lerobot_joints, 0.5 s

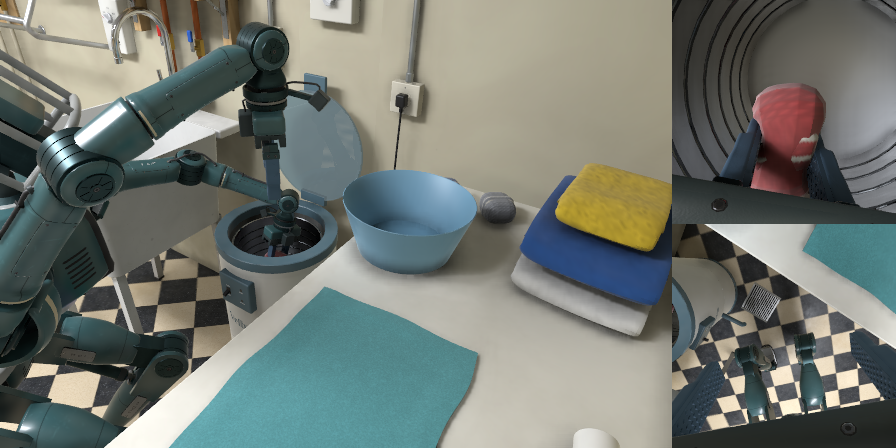R joints 144 0 -141 37 -23 111 -156, 498 -116 1079, 0 0 -100, 0 -100 0, 110. L joints 76 41 -100 54 101 -80 -52, 514 360 542, -24 -9 -97, 86 45 -25, 35. Torso joints 144. Camera 472 -826 1433, 16 83 -54, 98 -18 2
{"right_j1.pos": 143.9, "right_j2.pos": 0.3, "right_j3.pos": -141.4, "right_j4.pos": 37.3, "right_j5.pos": -23.5, "right_j6.pos": 111.3, "right_j7.pos": -156.3, "right_grip.pos": 100, "left_j1.pos": 75.6, "left_j2.pos": 41.4, "left_j3.pos": -99.9, "left_j4.pos": 53.6, "left_j5.pos": 101.0, "left_j6.pos": -80.3, "left_j7.pos": -52.4, "left_grip.pos": 32, "t1.pos": 144.3}

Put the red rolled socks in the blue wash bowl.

{"right_j1.pos": 143.9, "right_j2.pos": 0.4, "right_j3.pos": -141.4, "right_j4.pos": 37.4, "right_j5.pos": -23.5, "right_j6.pos": 111.3, "right_j7.pos": -156.3, "right_grip.pos": 100, "left_j1.pos": 81.5, "left_j2.pos": 43.9, "left_j3.pos": -97.1, "left_j4.pos": 56.2, "left_j5.pos": 100.2, "left_j6.pos": -88.4, "left_j7.pos": -62.5, "left_grip.pos": 31, "t1.pos": 144.3}
